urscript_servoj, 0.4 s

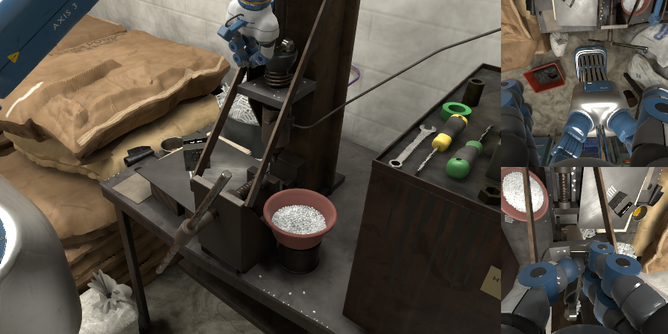R joints -6 49 2 67 -12 55 -78, 631 -92 493, 18 22 -96, -2 98 22, 0, tips 0 -11 115, 15 9 120, -15 7 119. L joints -34 34 -12 43 -13 111 110, 472 68 802, 0 0 -100, 0 -100 0, 115, tips 0 72 116, 15 -71 117, -15 -71 117. Torso joints 411. Camera 1 -637 821, 62 53 -58, 66 -75 0
servoj([-0.1066, 0.8522, 0.0322, 1.1763, -0.2094, 0.9560, -1.3649]) # right
rq_move(255) # right
set_thumb([0.000, -0.011, 0.115]) # right
set_index([0.015, 0.009, 0.120]) # right
set_middle([-0.015, 0.007, 0.119]) # right
servoj([-0.5968, 0.5930, -0.2049, 0.7520, -0.2206, 1.9437, 1.9219]) # left
rq_move(0) # left
set_thumb([0.000, 0.072, 0.116]) # left
set_index([0.015, -0.071, 0.117]) # left
set_middle([-0.015, -0.071, 0.117]) # left
set_torso([0.411])

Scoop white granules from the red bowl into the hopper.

servoj([-0.3002, 0.9452, -0.1311, 1.0725, -0.3947, 1.0973, -1.1998]) # right
set_thumb([-0.001, 0.002, 0.106]) # right
set_index([0.017, -0.008, 0.109]) # right
set_middle([-0.014, -0.008, 0.111]) # right
servoj([-0.5970, 0.5921, -0.2048, 0.7532, -0.2204, 1.9432, 1.9223]) # left
